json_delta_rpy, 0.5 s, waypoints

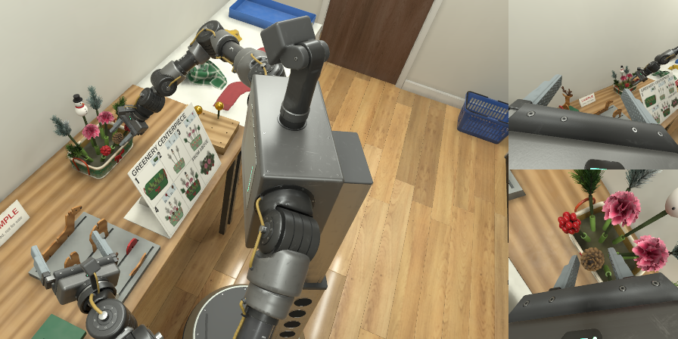R 561 -468 146, 61 13 -78, 63 -69 37, 54. L 513 245 513, 57 -82 -7, -79 -53 -30, 110. Base. Camera 262 736 1295, -13 -68 -72, -99 5 14

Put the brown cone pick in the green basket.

{"right": {"position": {"x": -5.4, "y": 15.1, "z": 102.3}, "rotation": {"roll": -0.8, "pitch": 0.3, "yaw": 0.4}, "grip": 0.62}, "left": {"position": {"x": -0.8, "y": 0.3, "z": 0.2}}}
